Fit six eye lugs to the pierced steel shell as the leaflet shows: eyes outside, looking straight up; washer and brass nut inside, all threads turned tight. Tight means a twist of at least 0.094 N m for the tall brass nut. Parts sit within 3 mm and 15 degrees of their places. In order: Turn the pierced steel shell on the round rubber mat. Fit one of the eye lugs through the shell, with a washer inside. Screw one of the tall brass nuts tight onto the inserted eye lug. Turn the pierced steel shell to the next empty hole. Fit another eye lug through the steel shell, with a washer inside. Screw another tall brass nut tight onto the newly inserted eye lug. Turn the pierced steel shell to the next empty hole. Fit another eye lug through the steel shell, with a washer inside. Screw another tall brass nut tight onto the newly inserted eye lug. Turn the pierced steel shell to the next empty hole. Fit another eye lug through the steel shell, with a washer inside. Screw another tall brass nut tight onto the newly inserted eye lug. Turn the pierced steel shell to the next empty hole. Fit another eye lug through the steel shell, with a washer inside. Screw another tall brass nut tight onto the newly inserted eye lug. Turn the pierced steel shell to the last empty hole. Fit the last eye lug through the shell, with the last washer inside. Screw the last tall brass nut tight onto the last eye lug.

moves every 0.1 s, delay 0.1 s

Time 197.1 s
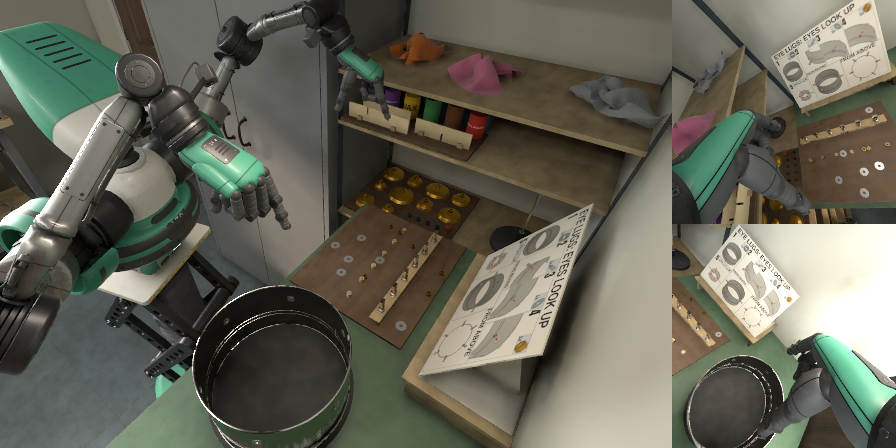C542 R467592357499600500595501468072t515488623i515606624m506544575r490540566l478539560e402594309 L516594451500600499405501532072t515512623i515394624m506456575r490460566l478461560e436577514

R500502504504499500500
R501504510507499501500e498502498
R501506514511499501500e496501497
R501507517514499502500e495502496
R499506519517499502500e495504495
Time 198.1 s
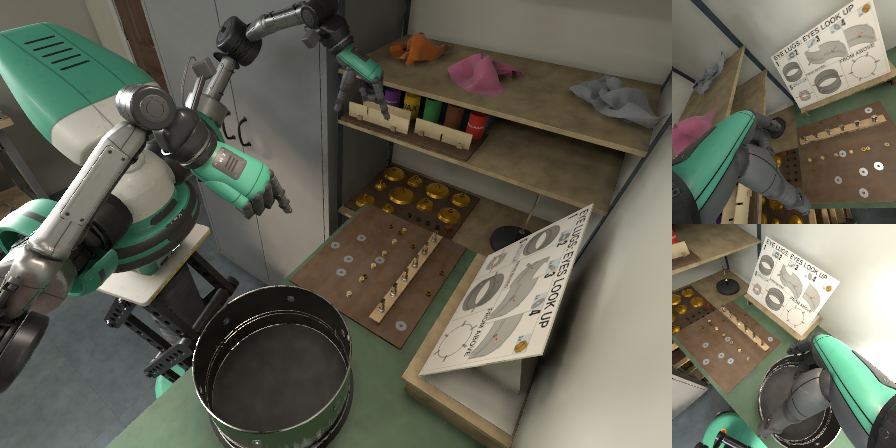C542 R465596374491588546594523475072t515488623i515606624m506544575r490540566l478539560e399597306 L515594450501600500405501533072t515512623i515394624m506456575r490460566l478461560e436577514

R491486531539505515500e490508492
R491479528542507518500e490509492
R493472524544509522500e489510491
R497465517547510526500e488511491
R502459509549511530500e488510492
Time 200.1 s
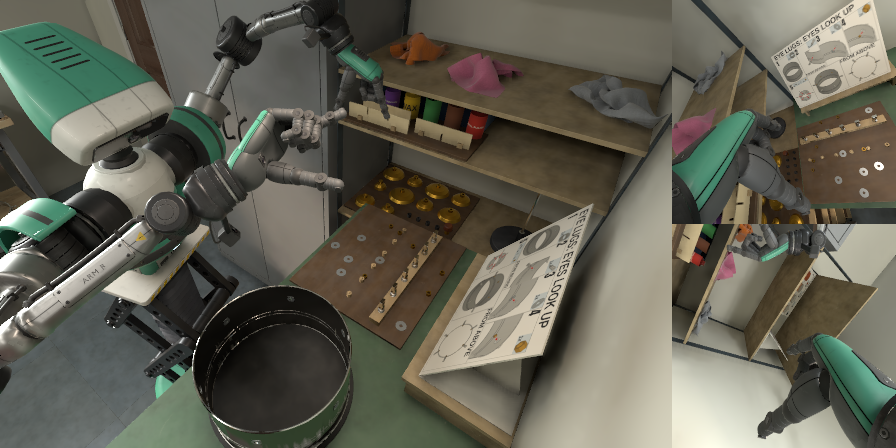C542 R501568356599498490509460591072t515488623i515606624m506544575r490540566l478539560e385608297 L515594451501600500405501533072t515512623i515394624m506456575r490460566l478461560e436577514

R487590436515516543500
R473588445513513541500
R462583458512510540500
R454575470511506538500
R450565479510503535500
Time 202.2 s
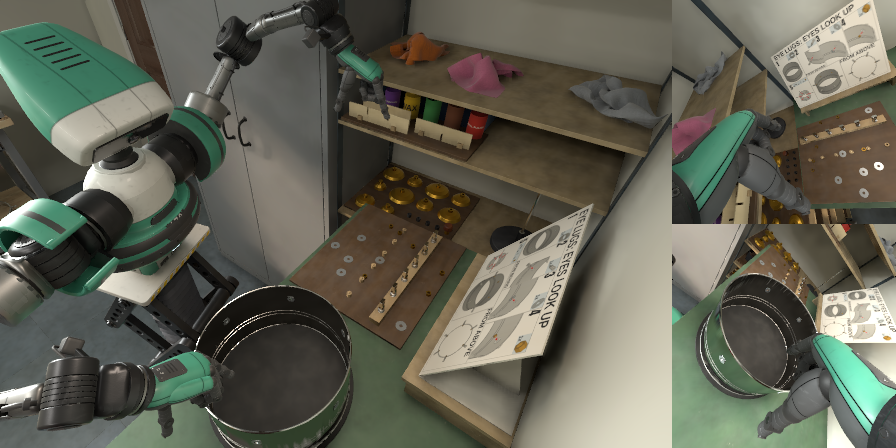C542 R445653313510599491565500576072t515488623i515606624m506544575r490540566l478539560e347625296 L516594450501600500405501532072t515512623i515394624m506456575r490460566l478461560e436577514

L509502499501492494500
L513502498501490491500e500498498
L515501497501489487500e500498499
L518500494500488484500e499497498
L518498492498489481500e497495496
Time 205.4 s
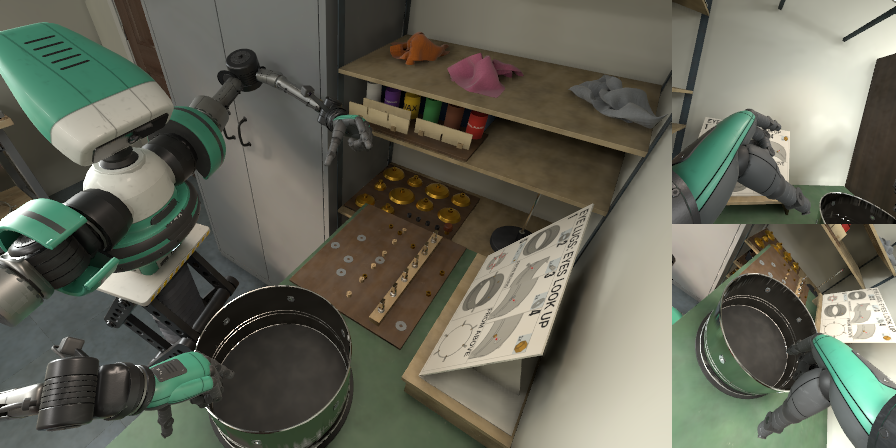C542 R445652313510599491565500576072t515488623i515606624m506544575r490540566l478539560e347625296 L507609430487533407425558531072t515512623i515394624m506456575r490460566l478461560e432603534

L505503502501497496500
L507505504501495494500e499507503
L509506505502493493500e499508503
L511509506503492491500e500510503
L513511507505491489500e500511503
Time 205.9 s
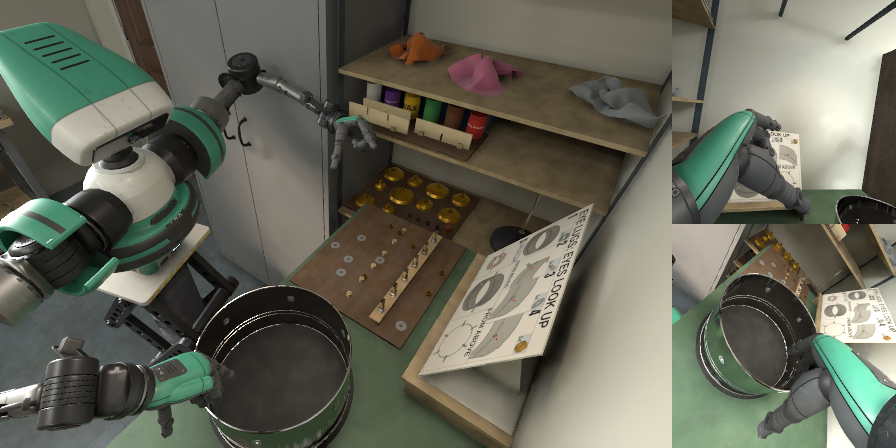C542 R445652313510599491565500576072t515488623i515606624m506544575r490540566l478539560e347625296 L511612432498536407428564526072t515512623i515394624m506456575r490460566l478461560e432606535

L514515508506490488500e499513504
L515517507507489488500e500517504
L515521506510489488500e501519504
L515525506512489487500e502521503
L514527505514489487500e503522502
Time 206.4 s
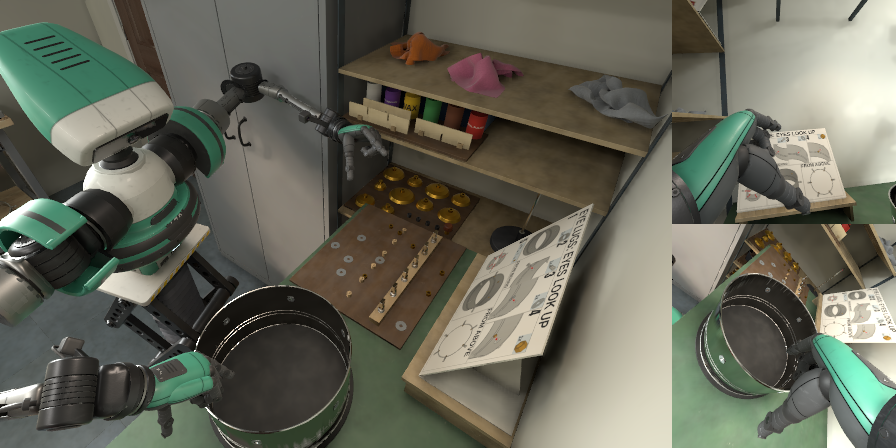C542 R445652313510599491565500576072t515488623i515606624m506544575r490540566l478539560e347625296 L520621436523546414439575524072t515512623i515394624m506456575r490460566l478461560e432613537

L513532503516490488500e504524501
L510532500518492489500
L507536497520494491500
L504534492521497493500
L502532486521499497500
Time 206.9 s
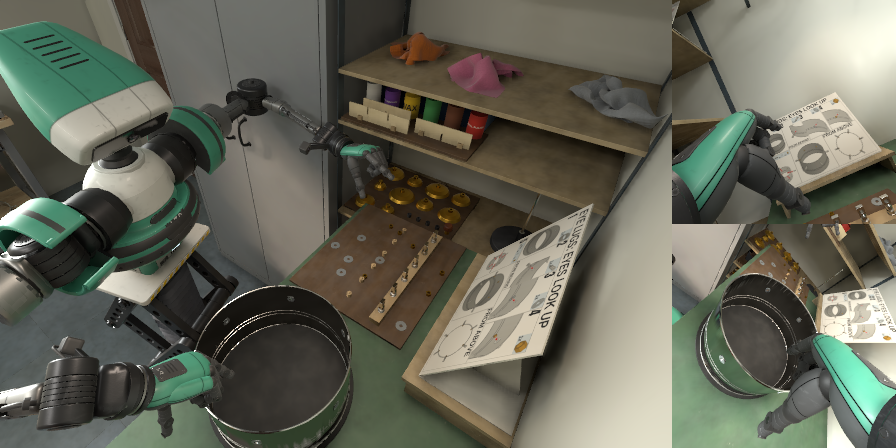C542 R445652313510599491565500576072t515488623i515606624m506544575r490540566l478539560e346625296 L526639437545563436449576540072t515512623i515394624m506456575r490460566l478461560e434625537

L502524478518503501500
L502518468516508501500
L498514457517514499500
L489511447518520496500e539526463
L480506442518525494500e539515460
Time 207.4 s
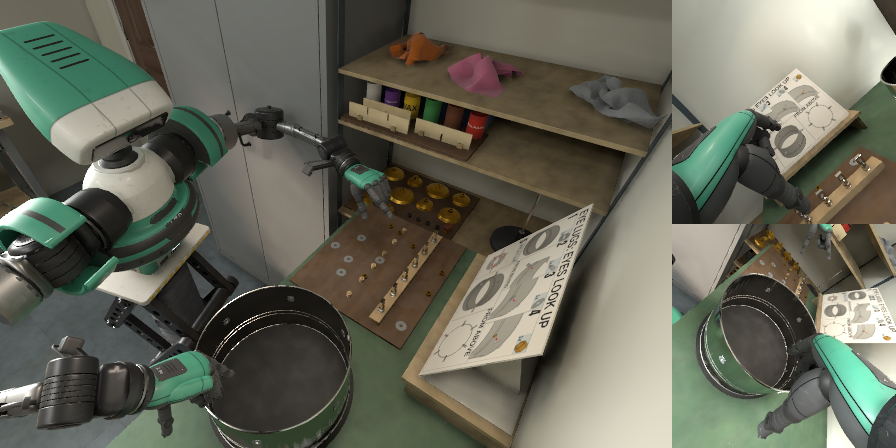C542 R445652313510599491565500576072t515488623i515606624m506544575r490540566l478539560e346625296 L526651422538580454457560568072t515512623i515394624m506456575r490460566l478461560e446643528

L472501441518528491500e537507458
L466496444517530489500e534501456
L463494449516531488500e530495457
L462493456515530488500e526491459
L464492462513529488500e522488462
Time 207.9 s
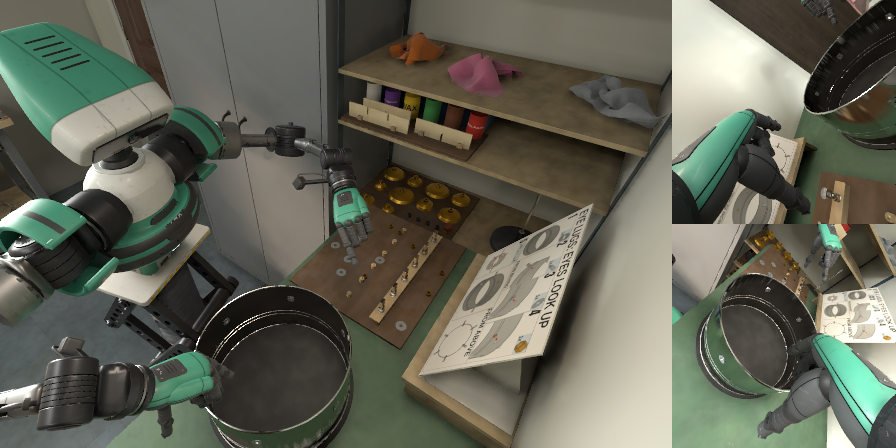C542 R445652313510599491565500576072t515488623i515606624m506544575r490540566l478539560e347625296 L510651393531587463509536593072t515512623i515394624m506456575r490460566l478461560e465646506

L467494469512526489500e517487467
L471494476510523490500e513487471
L475494483508519491500e509488477
L481496488505514493500e506492484
L488497493503509496500e504494489
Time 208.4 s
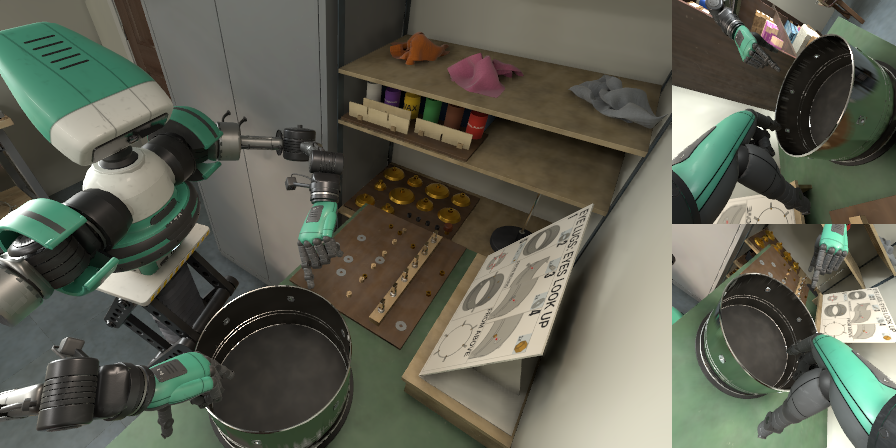C542 R445653313510599491565500576072t515488623i515606624m506544575r490540566l478539560e347625296 L495648379533588466551513585072t515512623i515394624m506456575r490460566l478461560e473640489

L495499497502505498500
hold
hold
L499500500
hold
Rt500505501i500496501 L500500499501500501500t500495501i500504501
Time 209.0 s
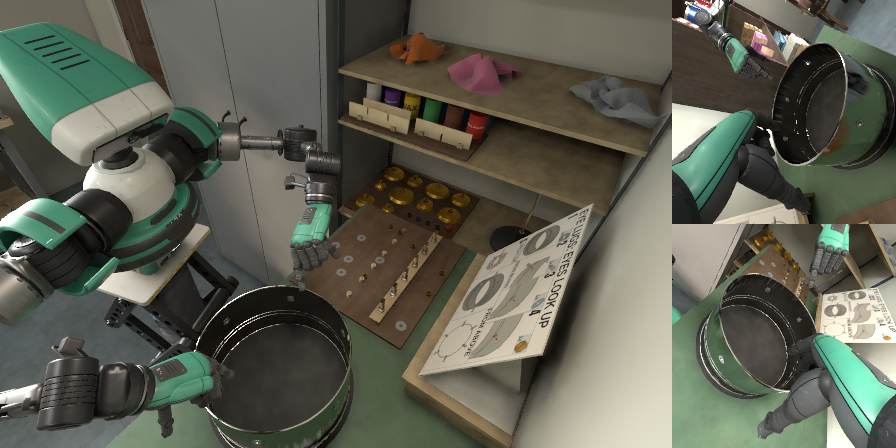C542 R445652313510599491565500576072t515488623i515606624m506544575r490540566l478539560e347625296 L493648378533588466557510582072t515512623i515394624m506456575r490460566l478461560e475638486

Rt500510502i500490502 L501499497503501503500t500490502i500510502
Rt500511501i500488501 L501499494506502505500t500489501i500512501
Rt500511500i500487496 L502499490510504506500t500487500i500513500
Rt500510494i500489491 L502499488512505508500t500490500i500511500
Rt500511488i500488484 L502499487513505508500t500489500i500512500
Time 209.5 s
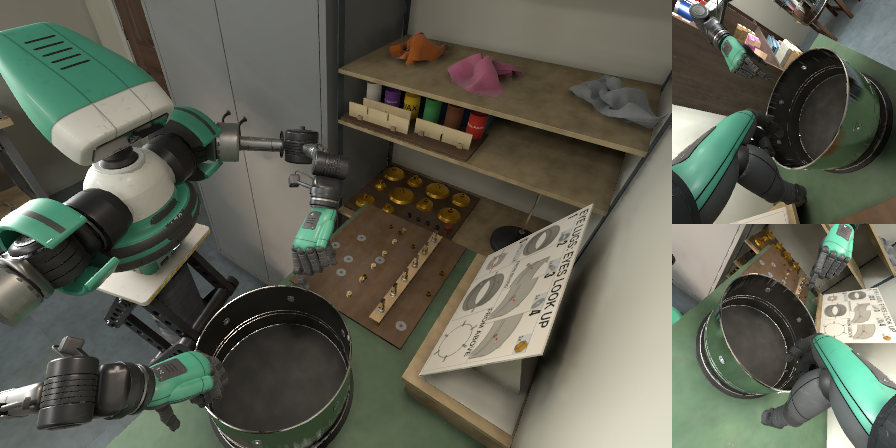C542 R445652313510599491565500576049t515502624i516588623m506544575r490540566l478539560e347625296 L493648375525593475560506580049t515497625i516410625m506456575r490460566l478461560e476636480

Rt501512483i501489486 L501500489512504508500t500488500i500513500
R500499500499499499500t501510487i501490492 L501499492509503506500t500489500i500512500
Rt501511493i501490498 L501499495505502504500t500490500i500512500
R499499500500500500500t500504498i500499499 L500499498502501501500t500491500i500505500
Rt500510497i501492497m500500498r500500498l501500498 Lt500491500i500505500
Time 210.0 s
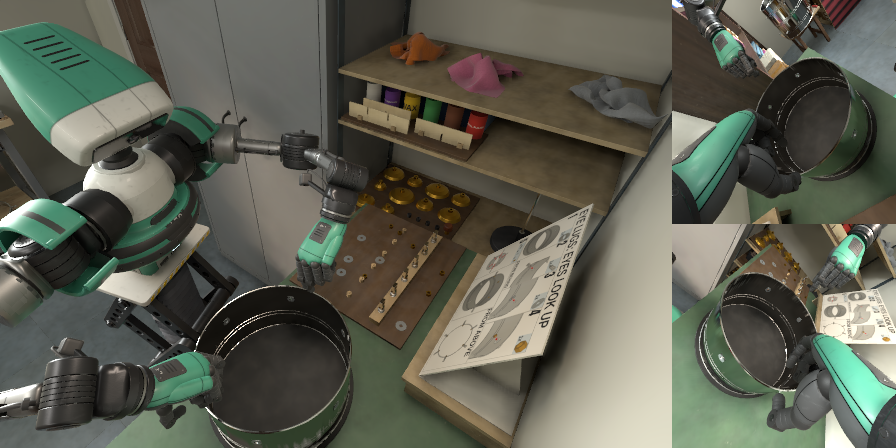C542 R445652313511599490564500576023t517520607i517571608m506544575r490540566l478539560e346625296 L493648371512599488564501577024t515481625i516429626m506456575r490460566l478461560e477630465

Rt500502500i500498500m500500499r500500499l501500500 L500500501t500494498i500510498m500500499r500500499l501500499
Rt500501500 L500500501500500500500t500499500i499502500r501500500l501500500
Rt501500501m500500501r500500501 L500500500t500496499i500504499r500500499
R500503501t501503500i501495500 L501502500t501487497i502510497m500500498r500500498l500500498
R500507502t501504500 L501507501t500498500i500503500m500500501r499500500l499500500
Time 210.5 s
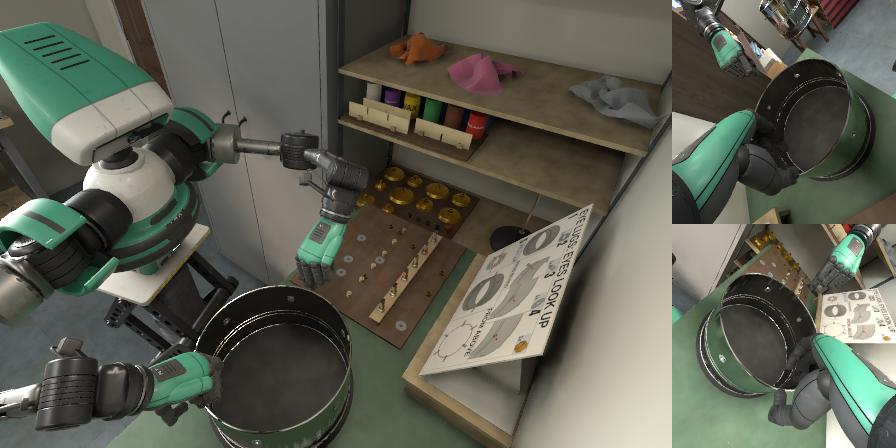C542 R445652313511599491565500576017t517524607i517569608m506544574r490540566l479539560e346625296 L493648371513599489565500576013t515473624i516435625m506456574r490460566l479461560e477630464

R500513502t500505500i500495500 L502513502t499499501m500500501r500500501l500500501
R501520503i500495500 L504518503t499502502i499498502l500500501
R501524504i500495500 L505522503t500498501i500502501
R501525504t500502500i501495500 L504524503t500496500i500504500
R500525503t500503500i501495500 L503524502500501500500t500495500i500505500e499509505
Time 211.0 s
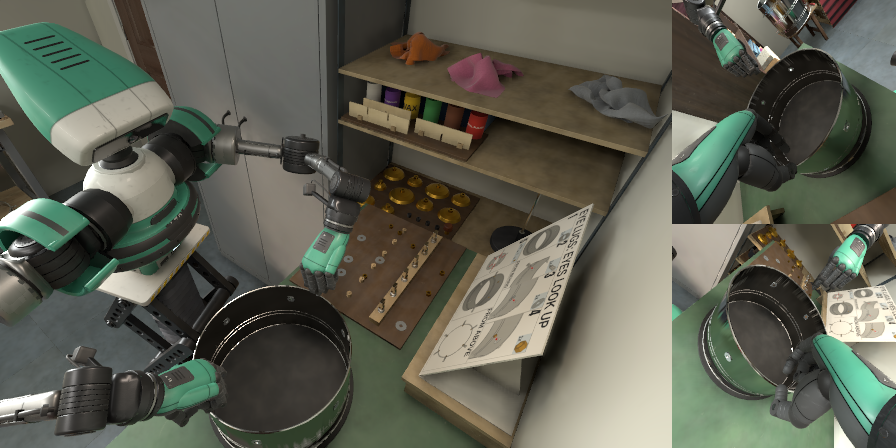C542 R446662314510599491565500576007t517530607i518560608m506544574r490540566l479539560e345626296 L495657372513599489564500576006t515469624i516439626m506456574r490460566l478461560e477634466

R499525502t500504500i500495500 L502524502t500495500i500505500e499508505
R499522501t500504500i500495500 L501521501t500496500i501505500
R500517500t500504500i500495500 L500517500t500495500i501505500
R500510500t500503500i501495500 L500510500t500495500i500501500
R500504500t500503499 Lt500495500
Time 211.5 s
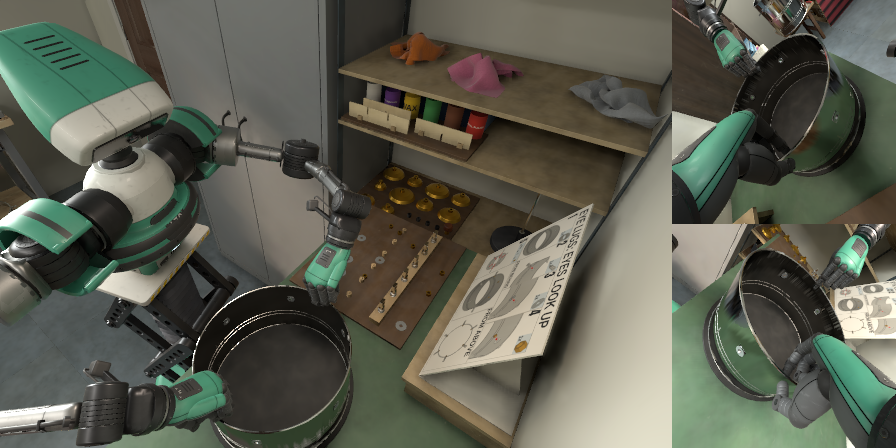C542 R446672315511599491565500576000t517535607i519554608m506544573r490540566l479539560e344626297 L495667373513599489565500576000t515462624i516445626m506456574r490460566l478461560e476639468

Rt500500499i500498499 Lt500495498i501508497
Rt501507495i501492494m500500499r500500498l500500498 Lt502484493i504522491m500500498r500500498l501500498
Rt502515491i503486489m500500497r500500497l500500497 Lt504473486i507533483m500500497r500500497
Rt502518489i502485488 Lt504469483i507535480m500500497r500500497l501500497
Rt502517490m500500497r500500497l501500497 Lm500500497r500500497
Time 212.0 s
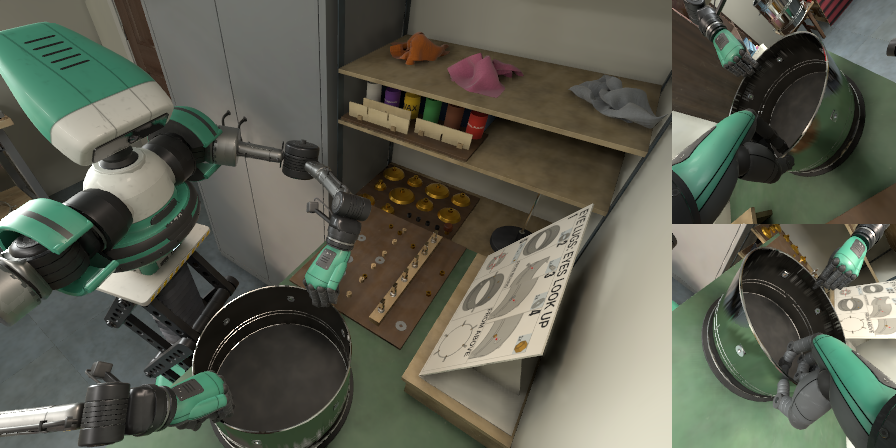C542 R446673315511599491565500576000t517537605i521550607m506544571r490540564l479539558e344626297 L496668372513599489565500576000t516458624i516447626m506456572r490460564l479461558e476639468

Rt504518490i503483488m500500497r500500497 Lm500500497r500500497l501500497
R500500499t504518489m500500497l501501498 Li507534480m500500497r500500497
R500499499m500500497r500500497l500500498 L500498501m500500497r500500497l500500498
R500498499 L500496501m500500497r500500497l500500498
R500496499i504483487m500500497r500501497l500500498 L500494500
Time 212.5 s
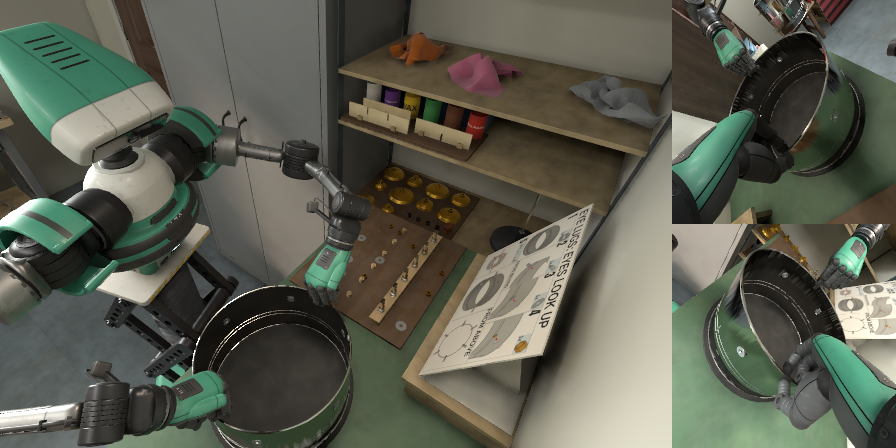C542 R446673315511599491565500576000t516537606i519551608m506544566r490540560l479540554e344626297 L496668373513599489565500576000t516458623i516446626m506456567r490460560l479461554e476639468

R500493499 L500492500m500500497r500499498l500499498
R501492498500499500500 L499490502500499499500
R503492497500497500500t504518488m500501498r500501498l500501499 L496491504500496499500
R506493495499494500500 L492493507500493500500m500499498r499499499l500499499
R510495493499490500500 L488496510500490500500
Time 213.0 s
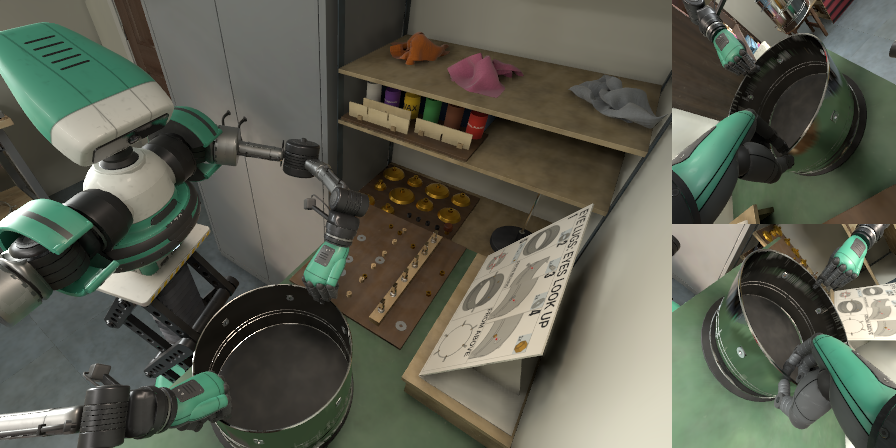C542 R447671314511599492562500578000t516537606i519551609m506545563r490541557l478540552e345626296 L495666373514599489562500578000t516458623i516446626m506456564r490459557l479460552e476639469

R515497491499486500500i504483485r499501499l500501499 L484497511500486500500
R518496489499483500500 L481497512500483500500r500498499l500499499
R521496489500481500500 L478497512500481500500
R522497491500481500500 L475495511500480500500e498494524
R522498493499481500500 L474496510500480500500e498493520
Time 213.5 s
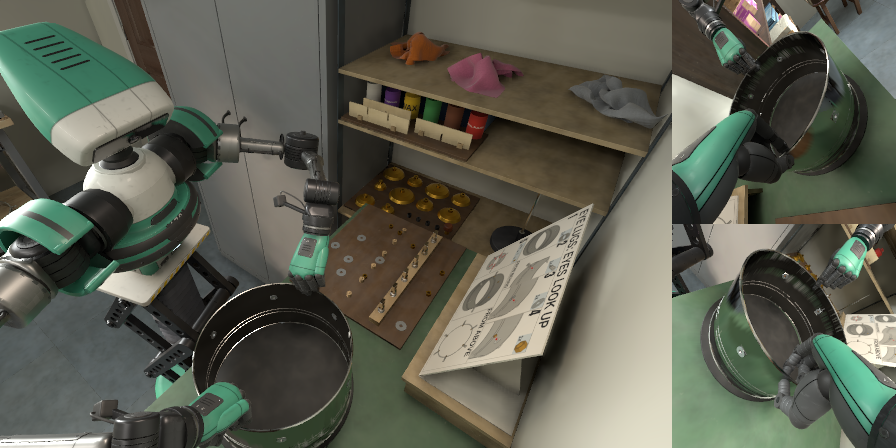C542 R456670309513599495538499593000t516537606i519551608m506545562r490542556l478541551e359625293 L486665378516599494538500592000t516458624i516446626m506455563r490457556l478458551e475639480

R523497494499481500500 L474496508500481499500e498494515
R522497496499482500500 L476497506500483500500e499495509
R520498498499485500500 L479497504500484500500e500495504
R515498499498488500500 L483498502500487500500e501496501
R511497500499491500500 L487497501500491500500
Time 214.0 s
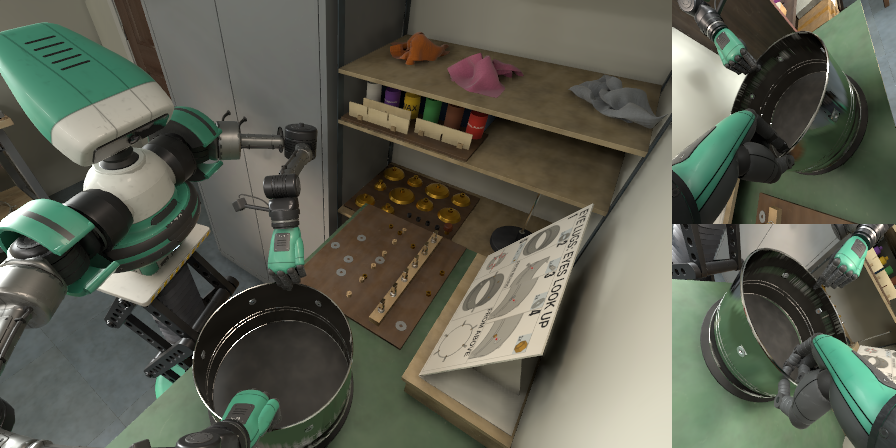C542 R468670307514599499508500600000t516537606i519551608m506545562r490542556l478541551e379625293 L474665381517598499507500600000t516458624i516447626m506455563r490457556l478458551e475637487

R505499501499495500500 L491499501500495500500
R502501501 L495501501
R499503501 L498503501
R499504500 L499504501
R499504500 L499504500
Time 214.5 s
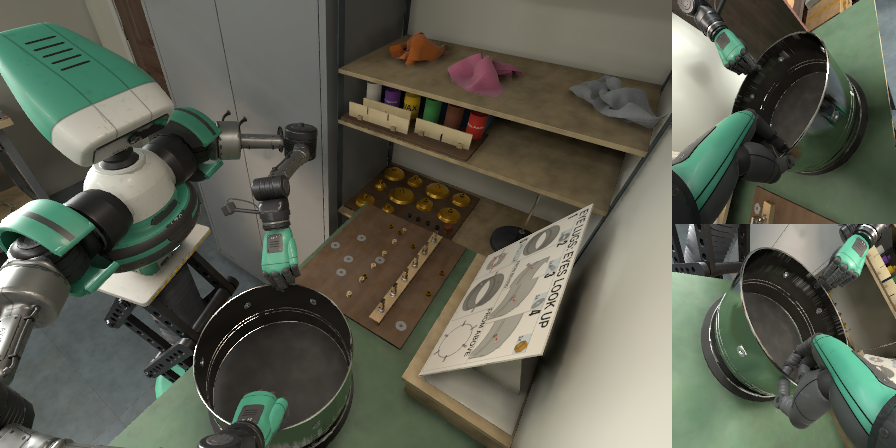C542 R470672307514599500501500600000t517537606i519551608m506545562r490542556l478541551e385625294 L471666381517598500501500600000t516458624i517447626m506455563r490457556l478458551e475637487

R499503500 L499503500
R499502501 L499502501
R499502500
hold
Rt505518489r500501500
hold
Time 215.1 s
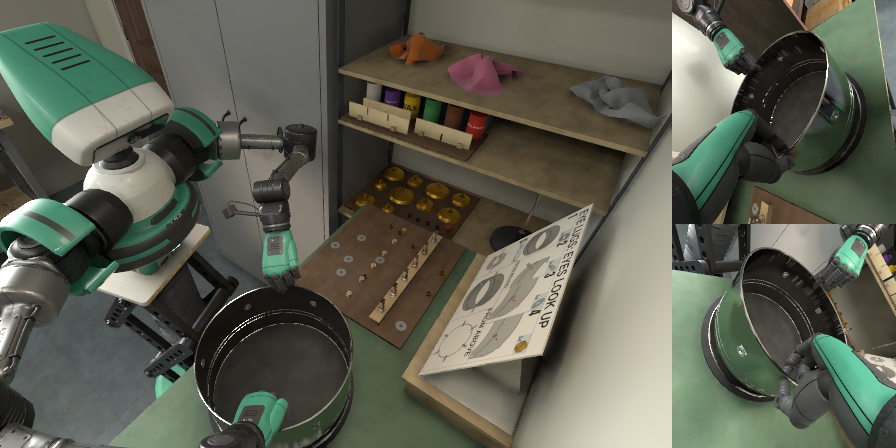C542 R470673307514599499501500600000t517537606i519551608m506545562r490543556l478541551e385626294 L471668382517598500501500600000t516458624i517447625m506455563r490457556l478458551e474638487

R499504499500500500500t503510495i502490494 L500501500t501484493i503518492
R499503499t499500500i500499500r500499500e500497500 Lt500501500i500501500
Rt500499500i500501501 L499500500i499499500
R499503499500500501500t500498500i500502501 Lt499501500i498499499
Rt501498500i500502500 Lt500501500i500499499
Rt500497500i500503500 L500500500t500502500i500498500
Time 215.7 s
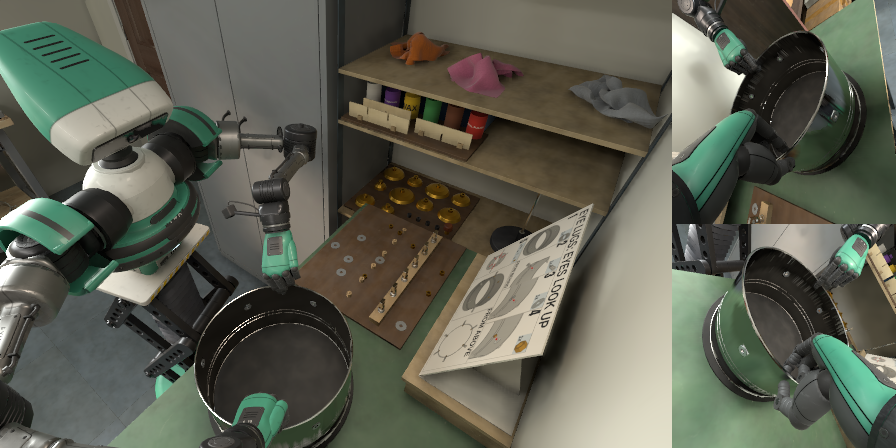C542 R470674307514599500501500600000t516535606i519552609m506545562r490542556l478541551e385625294 L471668382518598500501500600000t515461624i516445625m506455562r490457556l478458551e474637487

Rt500492501i498512499m500499504r500500503l500500502 Lt500509500i499491500m500501504r500501504l500501503
Rt500488501i498516499m500498507r500499504l500499503 Lt500515500i499486500
Rt499487500i498518499m500498508r500497505l501497504 Lt500512500i499489500m500501508r500502507l501502506
Rt500490500i499511500r500499506l501498505 Lm500500505l500501503
Rt500496500i499505500m500499505l500500503 Lm500500503r500499503l500500503
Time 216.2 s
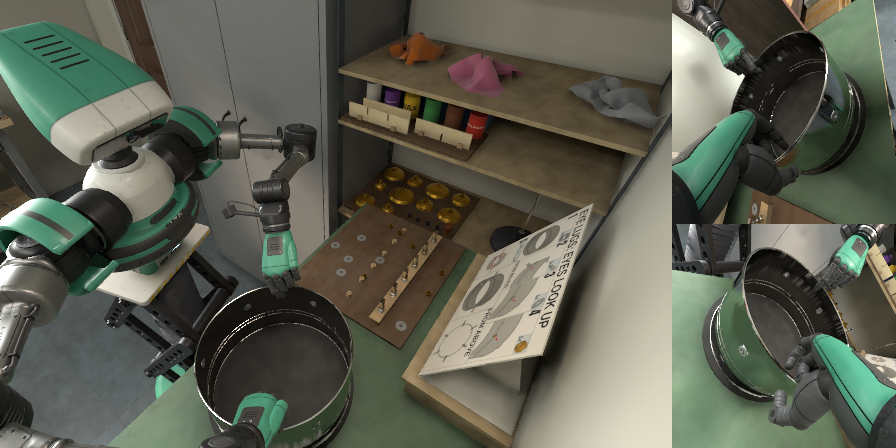C542 R470673307514599500501500600020t516521607i517571608m506543568r490540561l478539555e385625294 L471668382517598500501500600016t515475624i515432625m506456569r490459562l478460555e474637487

Rm500500504r500501503l500501503 Lm500500502r500500502l500500502
Rt500501500m500501505r500500502l501500502 Lm500500502r500500502
Rm500501506l501500501 Lm500500502r500501502
R500500500m500501507r500500501l501500501 L500498500m500500502l501500501
R500497500m500502507l500500501 L500495500m500500502
R500493500m500503507 L501490500m500500502
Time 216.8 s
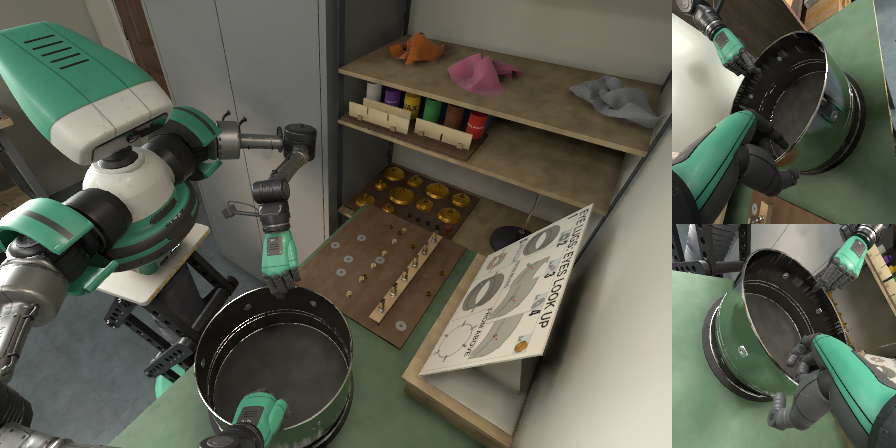C542 R470673307514599500501500600023t516520607i516574608m506542572r490540566l479539559e385625294 L471668382517598500501500600017t515476624i515431626m506457572r490459565l478460558e474637487

R500487501m499503504 L501485500l500501501
R500480505500501500500m500500499 L501481504500499501500
R500477511500502500500m500499496 L501477510500497502500
R500477520500505500500 L503476519500494503500
R501478530501507501500 L505477528500491504500
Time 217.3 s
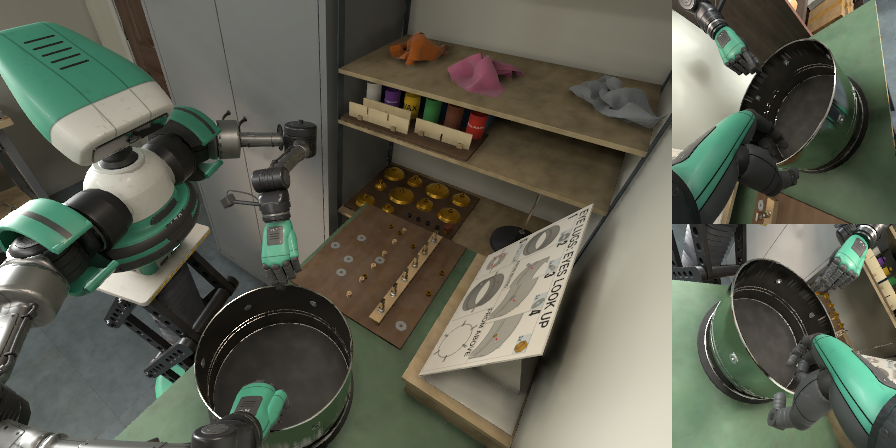C542 R470665309514599499502500600024t516520607i516574608m506544577r490540566l479539560e385623294 L472660383516599500499500600017t515476624i515431626m506457574r490459566l478461559e475634488

R501481540501509501500 L508479537500489505500
R502485549501511501500e495494499 L509481545501486507500
R503487555501513501500 L510482551501484508500
R505489557502514502500 L510483554501483508500
R508492557502514502500 L510484555501483509500
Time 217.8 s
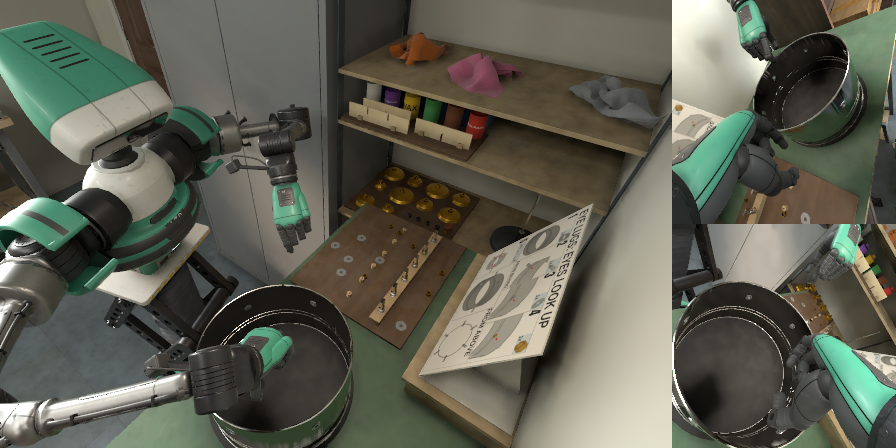C542 R470656330511599498520500598024t516520607i516574608m506544575r490540566l479539560e382620294 L475649403506600502478499597017t515476624i515431626m506457574r490459566l478461559e468630505

R513493556502513501500 L511484555501483509500
R517495556502513501500 L511484555501483509500
R521497555502514501500e529484512 L511484555501483509500
R523499555502514501500e533482515 L511483555501483509500
R524500554501513501500e535484518 L511483556501483509500
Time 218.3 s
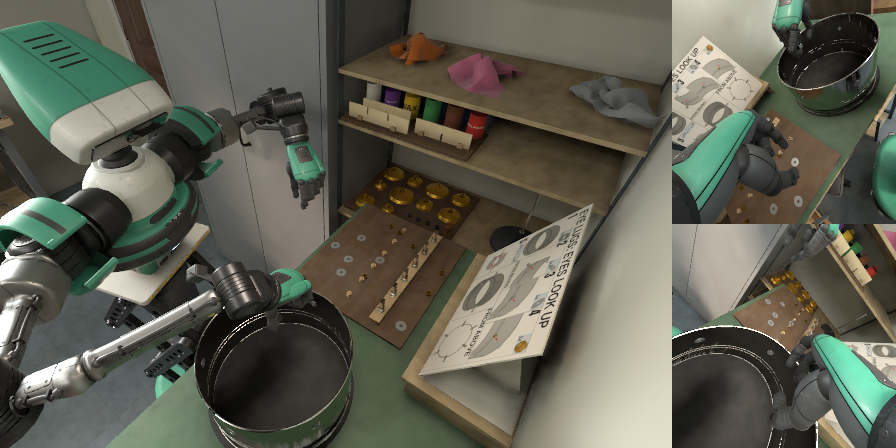C542 R477654359507600498543498590024t516520607i516574608m506544575r490540566l479539560e393616297 L479641432490599502450494586017t515476624i515431626m506457574r490459566l478461559e452626526

R524503553501513501500e536486521 L511483556501483508500
R523508550501514501500e535486524 L510484555500483508500
R522516547502514501500e533489525 L510483554500484508500
R520524543502514501500 L510484553501484509500
R519532540501514501500 L509485548501485508500
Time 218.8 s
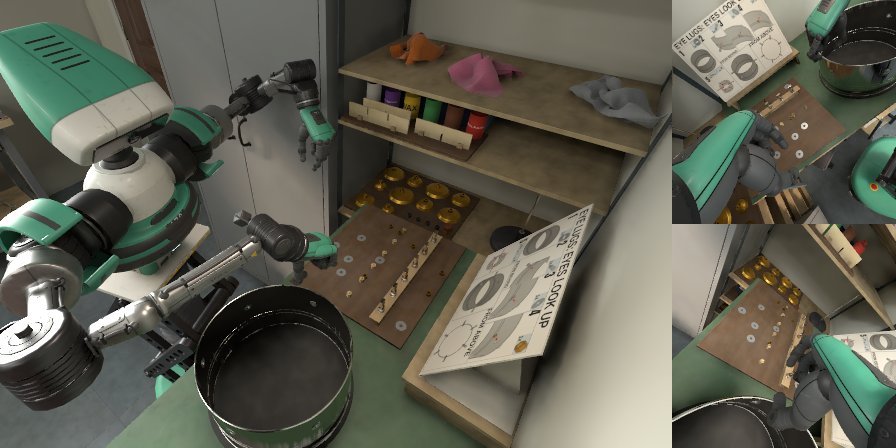C542 R488657386503600499564499577024t516520607i516574608m506544575r490540566l479539560e411609309 L484632460476597496428485568017t515476624i515431626m506457574r490459566l478461559e434622537

R518540536501514501500 L508489540501488506500
R517544534501514500500 L506491531501491505500
R516546533501514500500e528506533 L504494521501493504500
R516546533501513501500 L503496512
R516545532501513501500 L501498506
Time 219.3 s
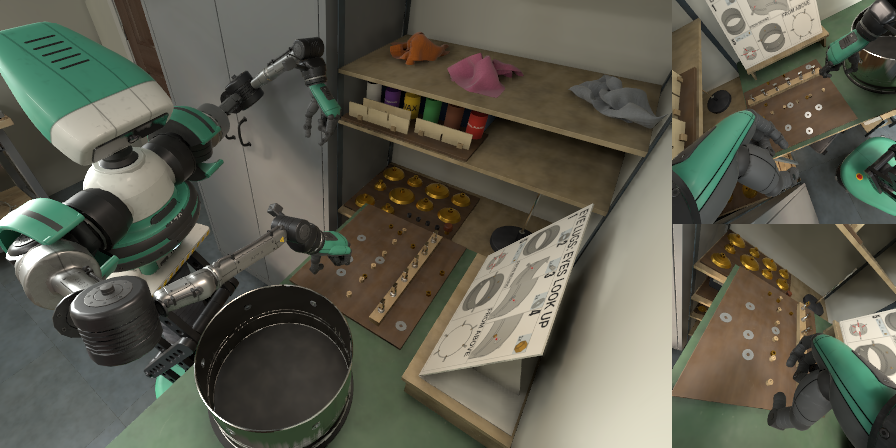C542 R497677405500600501581500559024t516520607i516574608m506544575r490540566l479539560e427610324 L487626479467594490418477552017t515476624i515431626m506457574r490459566l478461559e427621540

R514542529501512501500 L500499501500500500500
R512535524500511500500
R509527517500508500500 L500500499
R507519512500506500500e507509517
R504511507500504499500
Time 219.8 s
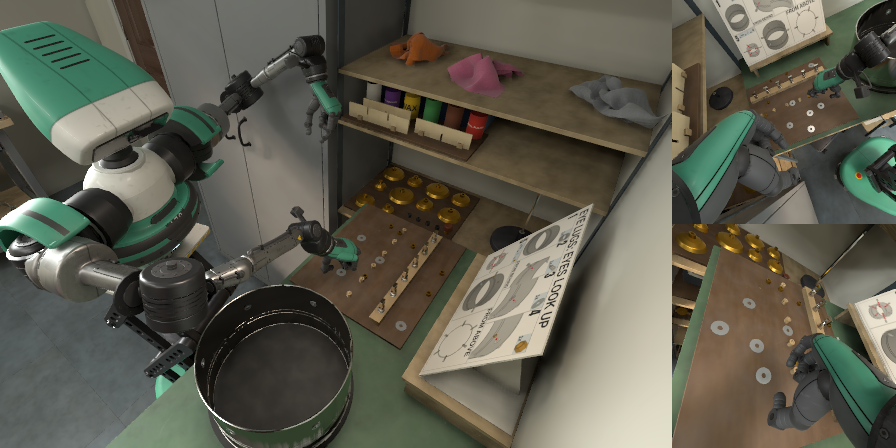C542 R503696420497600502590502543024t516520607i516574608m506544575r490540566l479539560e437620340 L487626480467594490417476551017t515476624i515431626m506457574r490459566l478461559e427621540

hold
R501501500
R501500499500500500500
hold
hold
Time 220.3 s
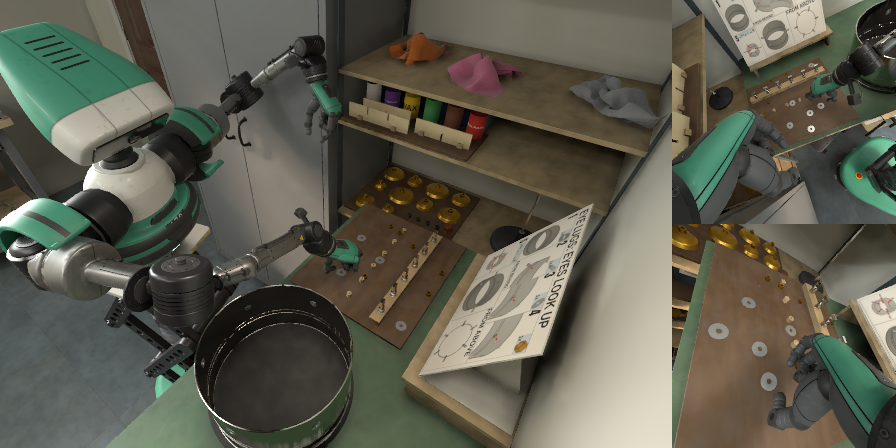C542 R504699421498600503592501540024t516520607i516574608m506544575r490540566l479539560e438621343 L487626480467594490417476551017t515476624i515431626m506457574r490459566l478461559e427621540

R500504501
R499508502
R499513504
R499515504
R499514503
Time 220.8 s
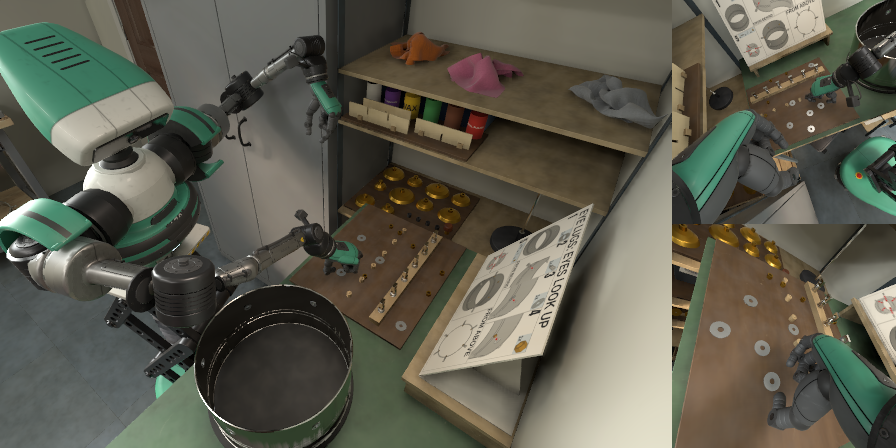C542 R504702422498600503592501540024t516520607i516574608m506544575r490540566l479539560e438623344 L487626480467594490417476551017t515476624i515431626m506457574r490459566l478461559e427621540

R500511501
R500508500
R500505499
R500502499
hold
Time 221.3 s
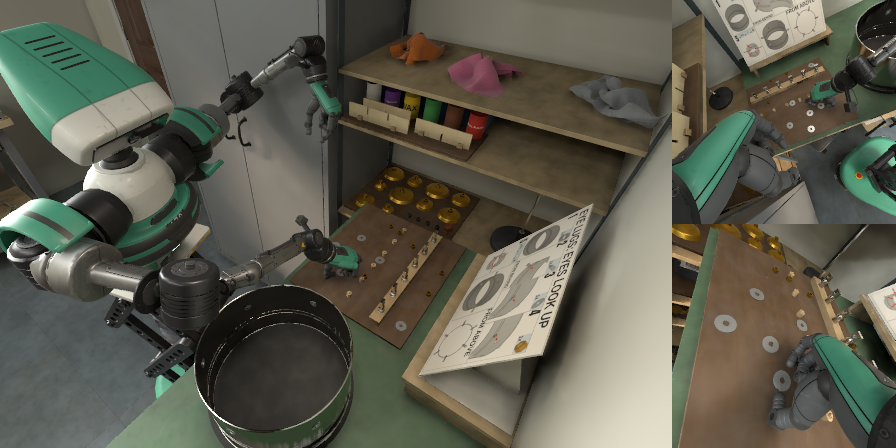C542 R504707423498600503592501540024t516520607i516573607m506544575r490540566l479539560e439626346 L487626480467594490417476551017t515476624i515431626m506457574r490459566l478461559e427621540

hold
R500503500
hold
Ri500501501
hold
Ri500502501
hold
Rt501503500i500498501
Rt501505500i500496501
hold
Rt500504500i500496501
Ri500496501
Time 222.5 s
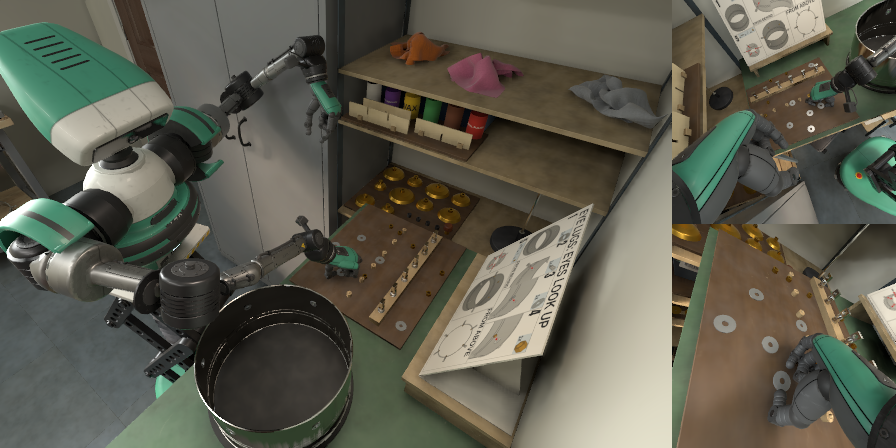C542 R504707423498600503592501540018t517524606i517570607m506544575r490540566l479539560e439627346 L487626480467594490417476551017t515476624i515431626m506457574r490459566l478461559e427621540

Ri500496501
Rt500502500i500495500
Rt501503500i501495500
hold
Rt501501500i500501500
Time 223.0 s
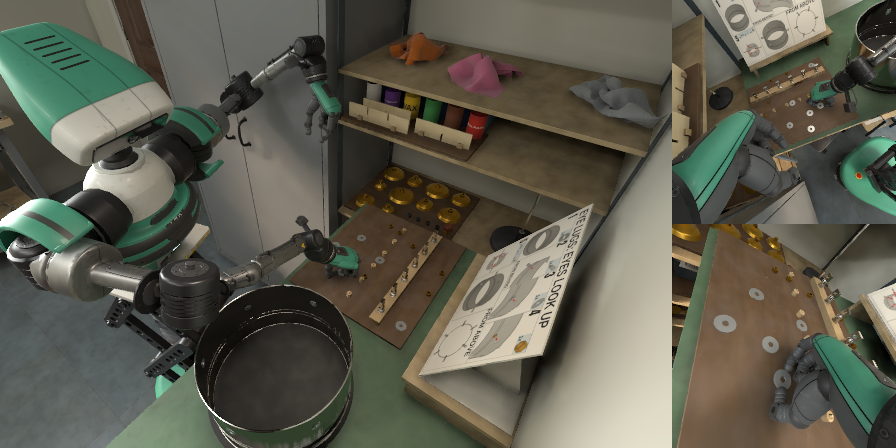C542 R504707423498600503592501540012t517527606i518564607m506544575r490540566l479539560e439627346 L487626480467594490417476551017t515476624i515431626m506457574r490459566l478461559e427621540

Rt500501499i500498499m500500499l500500499
Rt500503499i500496499m500500497r500500497l500500497
Rt500504499i500495499l501500497
Ri501494499m500500497r500500497
Rt501504498m500500497r500500497l501501498
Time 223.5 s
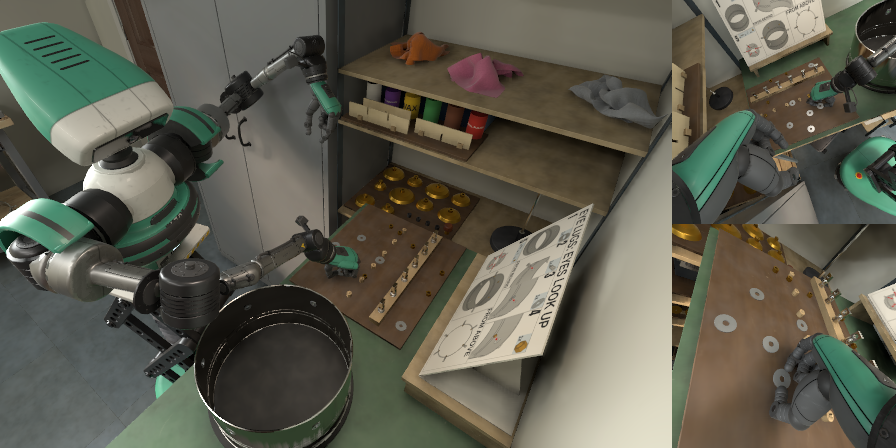C542 R504707423498600503592501540011t517528606i518564607m506544572r490540564l479539557e439627346 L487626480467594490417476551017t515476624i515431626m506457574r490459566l478461559e427621540

Rm500500497l501501498
hold
Rm500500497r500500497l500500498 L501500500
L505502497
R499501500 L511505494501500499500
